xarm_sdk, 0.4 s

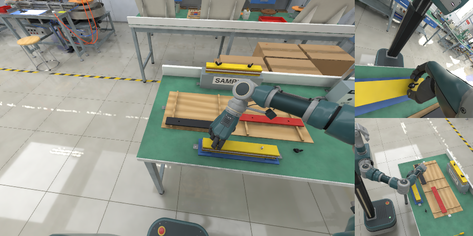R 440 -118 58, 1 0 -100, -85 53 0, 29, tips 15 25 124, 23 69 125, 7 69 125, -10 40 66, -21 39 60. Base. Camera 129 8 572, 62 10 -78, 16 -99 0
arm.set_servo_cartesian([440.0, -117.7, 58.5, -179.8, 0.3, -122.3])
arm.set_gripper_position(258)
arm.move_thumb(14.9, 24.8, 124.0)
arm.move_index(23.3, 69.0, 125.3)
arm.move_middle(6.6, 69.0, 125.0)
arm.move_ring(-10.1, 40.4, 65.9)
arm.move_little(-21.4, 39.1, 59.6)
base.move(0.0, 0.0, 0.0)

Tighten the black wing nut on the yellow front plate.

arm.set_servo_cartesian([440.3, -117.7, 58.4, -179.7, 0.3, -122.5])
arm.set_gripper_position(106)
arm.move_thumb(14.9, 32.3, 124.0)
arm.move_index(23.3, 62.0, 125.3)
arm.move_middle(6.6, 62.0, 125.1)
arm.move_ring(-10.1, 40.4, 66.0)
arm.move_little(-21.1, 39.1, 59.7)
